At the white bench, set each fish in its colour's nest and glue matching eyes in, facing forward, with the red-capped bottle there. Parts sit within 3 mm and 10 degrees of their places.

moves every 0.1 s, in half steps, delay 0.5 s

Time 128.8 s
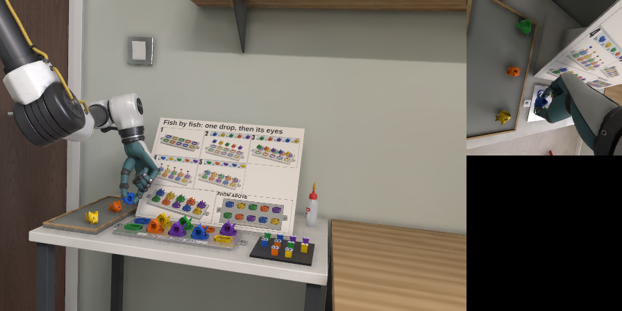C507 R439562515485584448565548559011t515529624i515564626m507545563r490542556l478542551e416508446

R512498492524554475500
R510500491525552476500
R507504490527552477500
R506510492526546480500
R502518494521536485500
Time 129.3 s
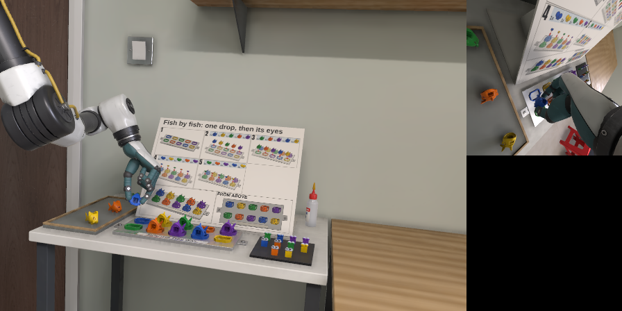C507 R443562514484594470594524525011t515529624i515564626m507545563r490542556l478542551e413510443

R502522496514524488500
R501522498507512494500
R500514500
hold
R497500501
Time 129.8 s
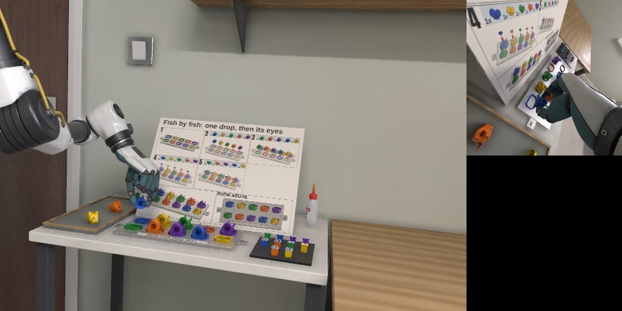C507 R446563512494600494599505488011t515529624i515564626m507545563r490542556l478542551e408512439

hold
hold
R497504501501500498500
R498510504502498496500
R498512504
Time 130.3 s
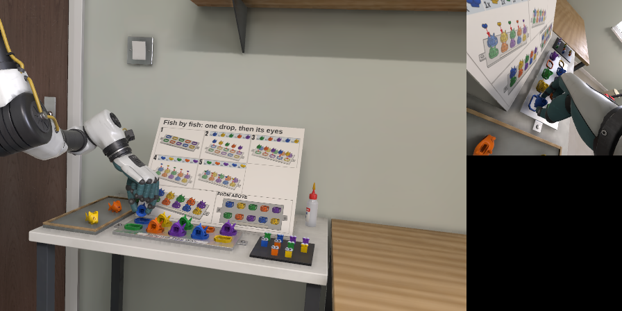C507 R447568512499600502597502477011t515529624i515564626m507545563r490542556l478542551e404513438

R499508502
R498504499
R498502499
R497500497
R497498497
R497500497
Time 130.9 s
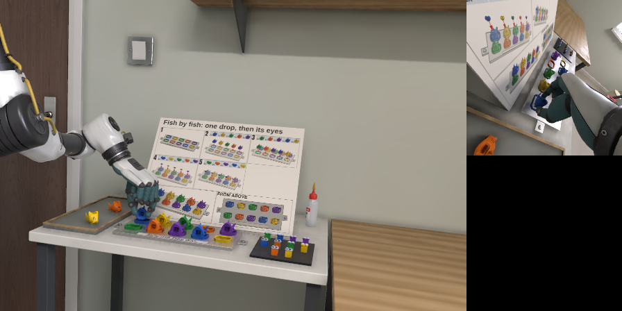C507 R447571513500600502598500478011t515529624i515564626m507545563r490542556l478542551e403514439

R498502499
R498504499
Rt500509498i502490497
R499500502t500503499i501497499
Rt500499500i500501500
